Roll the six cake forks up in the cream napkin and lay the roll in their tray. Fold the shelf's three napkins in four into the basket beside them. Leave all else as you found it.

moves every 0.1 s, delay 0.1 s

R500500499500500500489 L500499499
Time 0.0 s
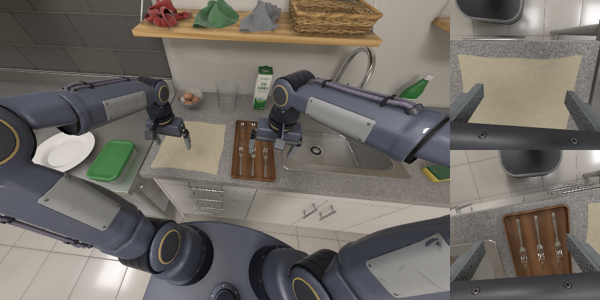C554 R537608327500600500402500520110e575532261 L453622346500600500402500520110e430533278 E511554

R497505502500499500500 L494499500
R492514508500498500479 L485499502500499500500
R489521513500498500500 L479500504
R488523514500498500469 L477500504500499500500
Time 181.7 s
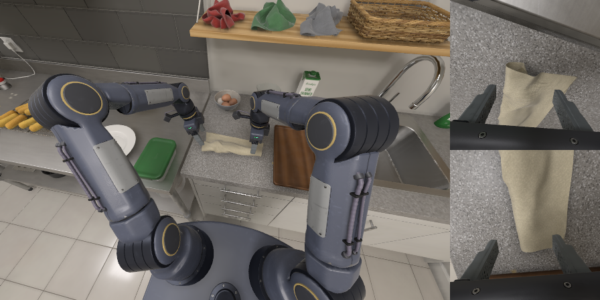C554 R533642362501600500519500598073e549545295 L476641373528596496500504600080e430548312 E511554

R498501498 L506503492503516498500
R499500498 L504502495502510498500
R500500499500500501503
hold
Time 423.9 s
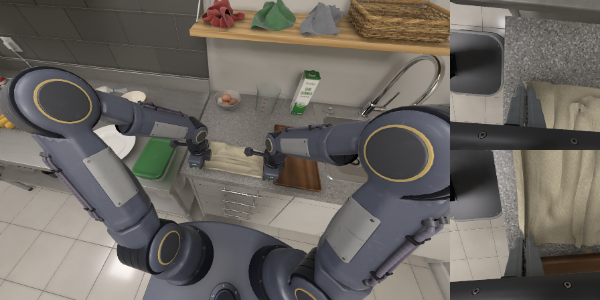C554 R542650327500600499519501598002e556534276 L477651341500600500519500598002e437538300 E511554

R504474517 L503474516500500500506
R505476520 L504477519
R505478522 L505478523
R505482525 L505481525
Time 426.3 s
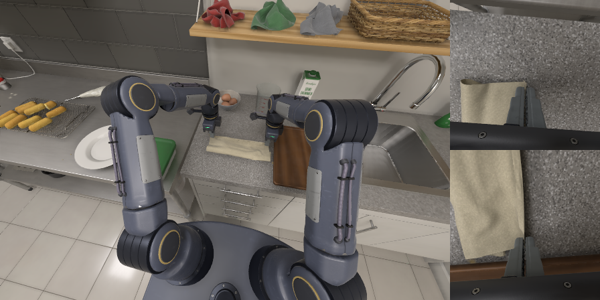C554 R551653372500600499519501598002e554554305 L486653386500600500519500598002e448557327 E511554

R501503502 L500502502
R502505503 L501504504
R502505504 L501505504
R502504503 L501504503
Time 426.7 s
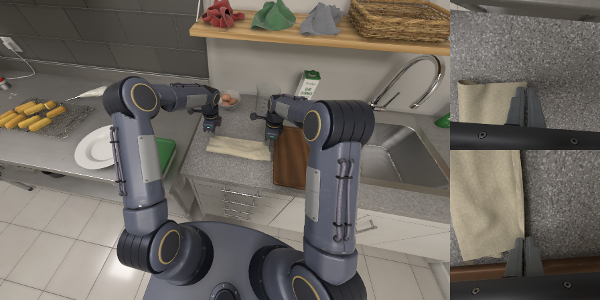C554 R552654374500600499519501598002e554555306 L486654387500600500519500598002e449558328 E511554

R501503502 L500503502
R501501501501500500515 L500501501500500500515
L500500500
R500499499500500500500
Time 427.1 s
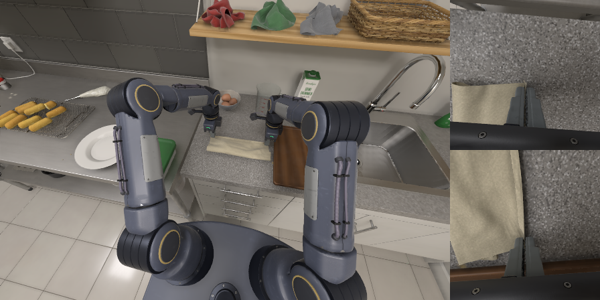C554 R552656375500600500519500598002e554556307 L486656388501600500519500598002e449559329 E511554

hold
R500500499
hold
hold
L500499499
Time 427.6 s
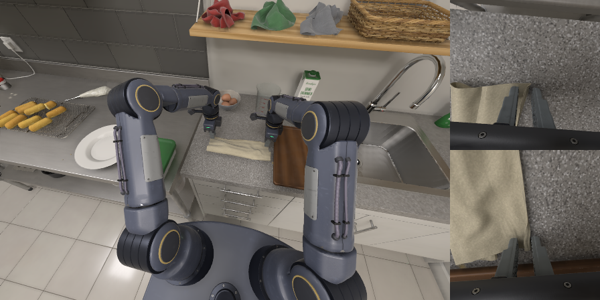C554 R552656375500600500519500598017e554557308 L486656388500600500519500598017e449560330 E511554

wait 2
R500490499 L500490499
R500481499 L500482499
R500480499 L501480498
R500485498500500500515 L501484498500500500515
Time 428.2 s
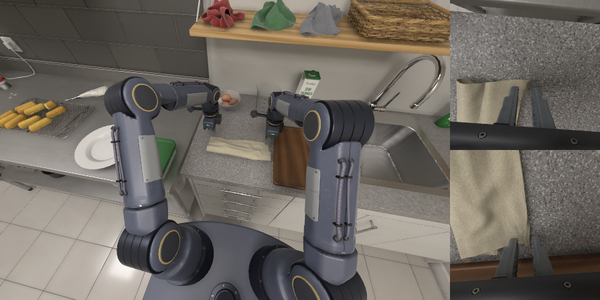C554 R552651375500600500519500598017e554555306 L486651388501600500519500598017e449558328 E511554

R499490497 L502489497500500496500
R498493494500500500530 L504494493499500492530
R494495488 L505495486498500490500
R491495484500500500528 L506496481498500490531
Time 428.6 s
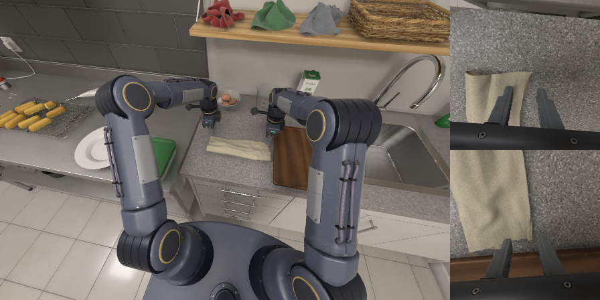C554 R551647374500600500519500598041e554553304 L487647386508600499519499598038e446556326 E511554

R489496479 L508496476498500489500
R487497476500500500516 L509497472498500489517
R485497473 L509497468498500489500
R485498474 L509498469498500490500
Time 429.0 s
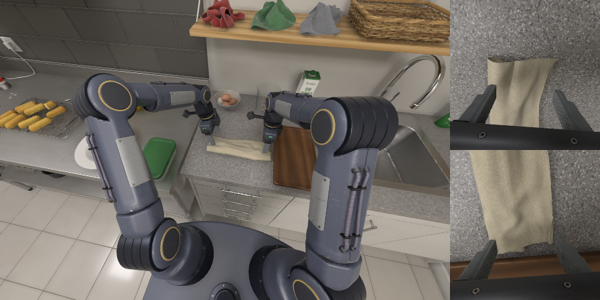C554 R546646365500600500519500598077e553548298 L491646376523597496519499598077e439553321 E511554

R490499482 L506498479498500494500
L503499492
R500500499
hold
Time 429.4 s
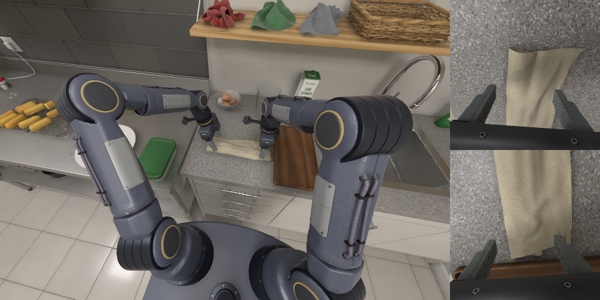C554 R543646359500600500519500598077e551544294 L493646369530595494519500598077e435551318 E511554

R500501498 L500500498
R500507498 L500507498
R501515499 L500514499
R501517499 L500516500
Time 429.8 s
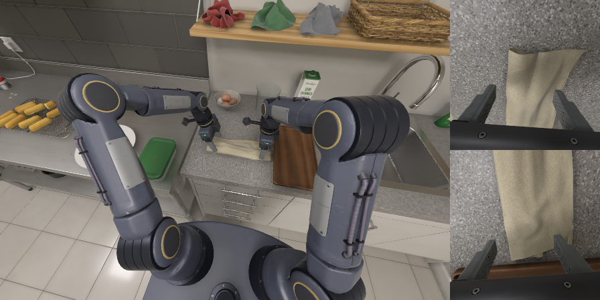C554 R543648359500600500519500598077e551544295 L493648369530595494519500598077e435551318 E511554

R500514499 L500513499
R500511499 L500510499
R500509499 L500508499
R500508499 L501507499
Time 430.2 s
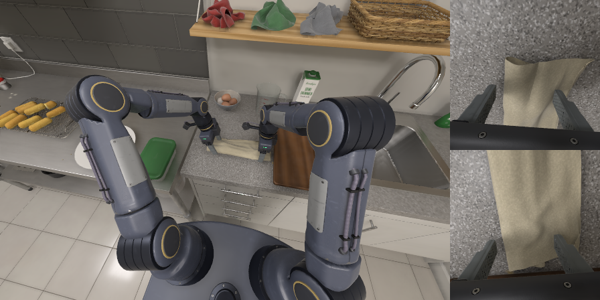C554 R543654359500600499519501598077e550547297 L493654369530595494519500598077e435554321 E511554

R500507499 L501506498
R501505499 L500504499
L500503499
hold
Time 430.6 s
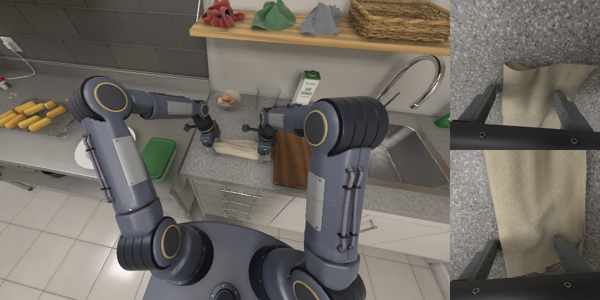C554 R543657359500600499519501598077e550548299 L493656369530595494519500598077e435555322 E511554

R500500499
hold
R500500499500500500496 L500500499500500500496
hold
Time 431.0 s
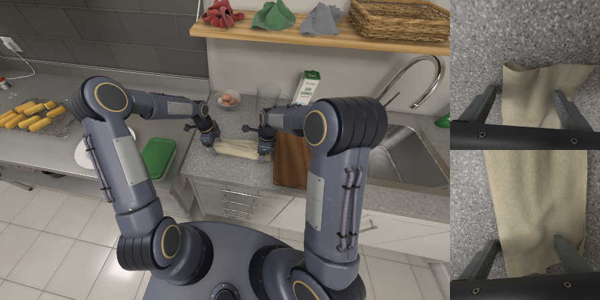C554 R543657359500600499519500598077e550548299 L493656369530595494519500598077e435555322 E511554

hold
R501499499 L501500498500500500496
hold
hold
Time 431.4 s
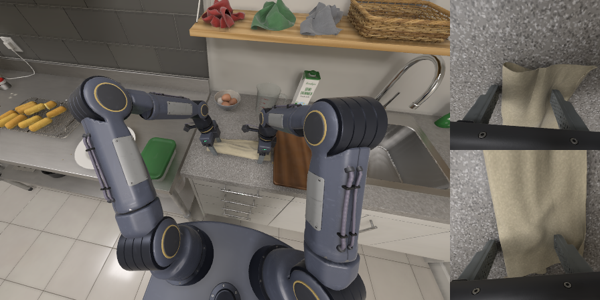C554 R543657359500600499519501598077e550548299 L493656369530595495519499598070e435555322 E511554

hold
R500499499500500500496
L500500499499500500496
R500499499500500500496
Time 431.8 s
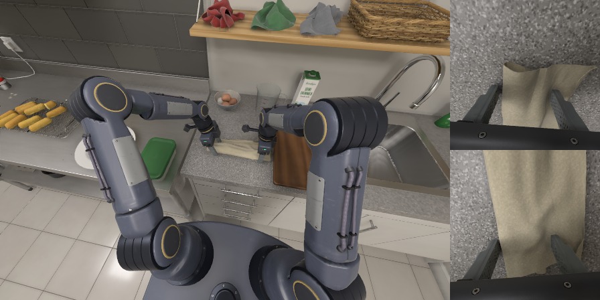C554 R543657359500600499519501598069e550548299 L493656369530595495519499598066e435555322 E511554

L500500499500500500496
R500500499501500500496
hold
R501499499500500500500
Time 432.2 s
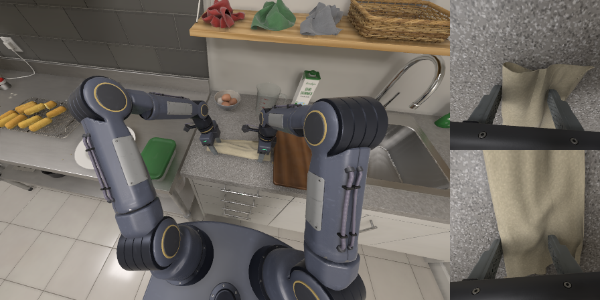C554 R543657359500600500519500598061e550548299 L493656369531595495519499598062e435555322 E511554

hold
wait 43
R500499499500500500496 L501500499500500500496
hold
hold
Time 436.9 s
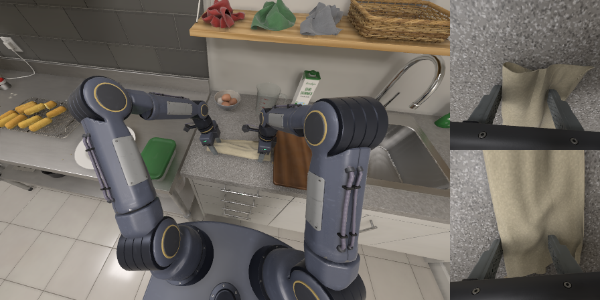C554 R543657359500600499519500598061e550548299 L493656369531595495519499598062e435555322 E511554

R500500499500500500496 L500500499499500500496
hold
L500500498500500500497
hold
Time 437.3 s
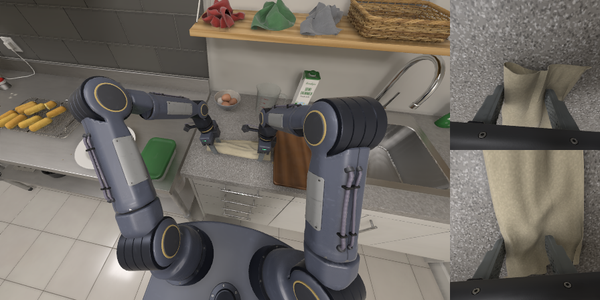C554 R543657359500600499519501598053e550548299 L493656369531595494519500598055e435555322 E511554

hold
hold
R501499499500500500496 L500500499500500500496
hold
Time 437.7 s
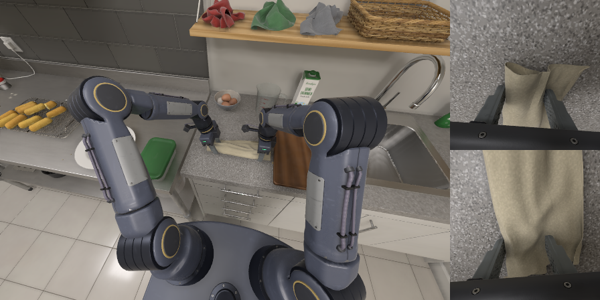C554 R543657359500600499519501598053e550548299 L493656369531595495519499598052e435555322 E511554

L501500499499500501497
R500500499501500500496
L500500499500500500500
R500499498500500500500
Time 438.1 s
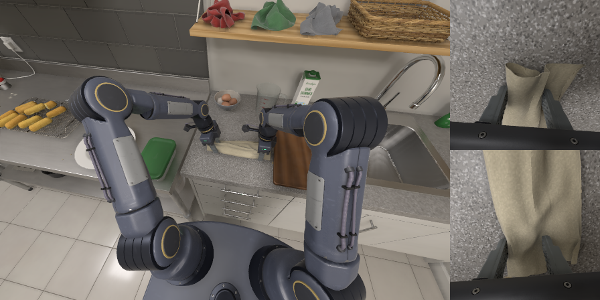C554 R543657359500600500519500598045e550548299 L493656369530595494519500598045e435555322 E511554

hold
hold
R500500499500500500496 L501500499500500500496
hold
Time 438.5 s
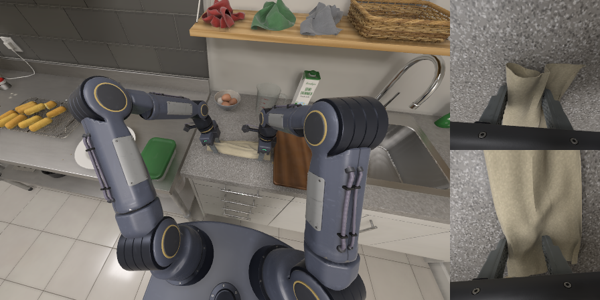C554 R543657359500600500519500598045e550548299 L493656369530595494519500598045e435555322 E511554

R501499499500500500496
R501499499
L500500499500500500496
hold
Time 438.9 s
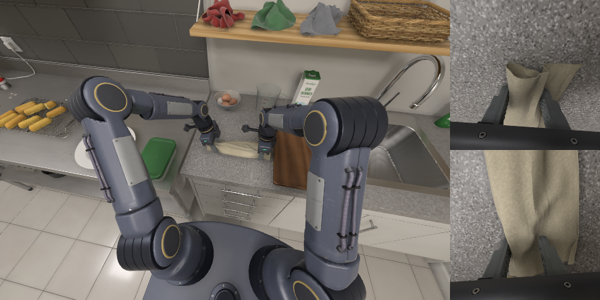C554 R543657359501600499519500598037e550548299 L493656369531595495519499598041e435555322 E511554

R500500499500500500496 L500500499500500500496
hold
R500499499500500500496 L501500499500500500497
hold
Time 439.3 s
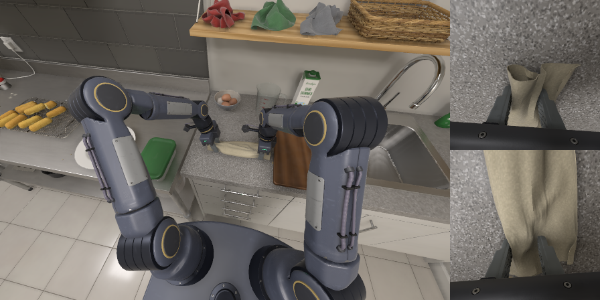C554 R543657359501600499519500598033e550548299 L493656369531595495519499598033e435555322 E511554

hold
hold
R501500499500500500496 L500500498499500500496
hold
R500500499500500500497 L500500499500500500496
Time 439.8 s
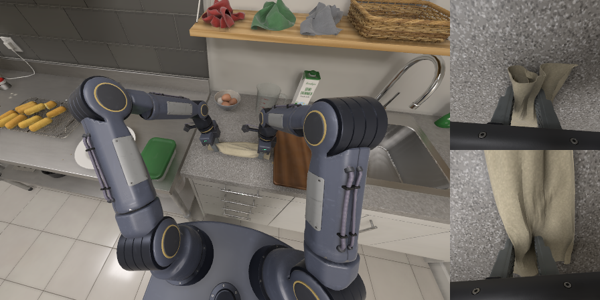C554 R543657359501600499519501598025e550548299 L493656369531595494519500598026e435555322 E511554

R500499499
hold
hold
R500500499501500500496 L500500499500500501496
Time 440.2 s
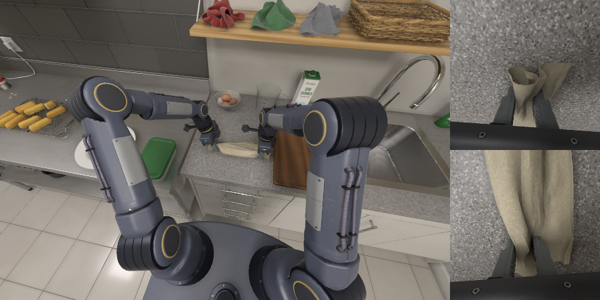C554 R543657359501600499519501598022e550548299 L493656369531595494519500598022e435555322 E511554

hold
R501499499500500500496 L500500499500500500496
hold
hold
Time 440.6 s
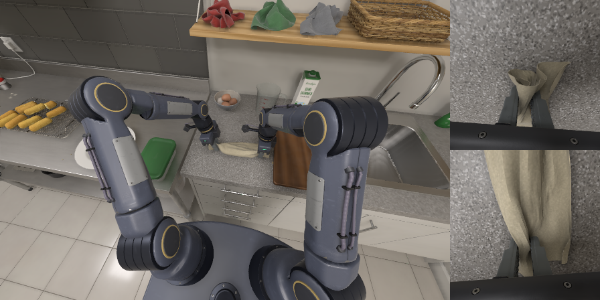C554 R543657359501600500519500598015e550548299 L493656369531595494519500598015e435555322 E511554

hold
R500500499500500500496 L501500499500500500496
hold
R500500499500500500497 L500500498500500500497
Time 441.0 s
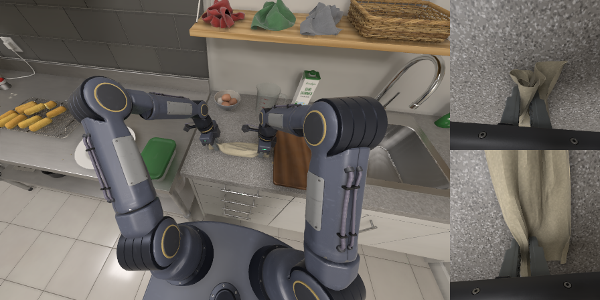C554 R543657359501600500519500598011e550548299 L493656369531595494519500598011e435555322 E511554

hold
L500500499
R501500498500500500497 L500500499500500501497
L500500499
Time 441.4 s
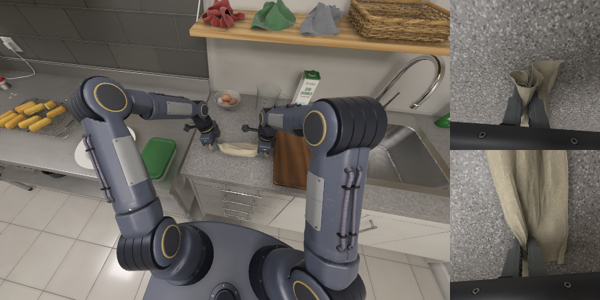C554 R543657359500600500519500598004e550548299 L493656369531595494519500598005e435555322 E511554

hold
R501500499
hold
R501500499500500500506
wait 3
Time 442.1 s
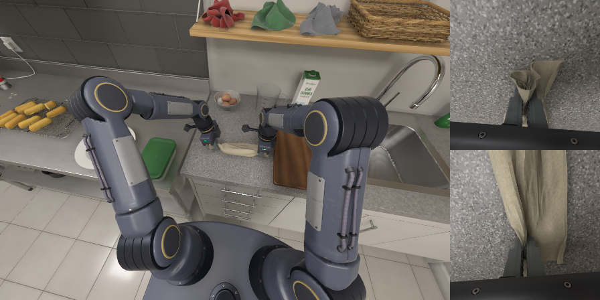C554 R543657359500600500519500598004e550548299 L493656369530595494519500598005e435555322 E511554

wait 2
R501493499 L500494499
R501487499 L500487499
R501483499 L500482499
R500482499 L500482499
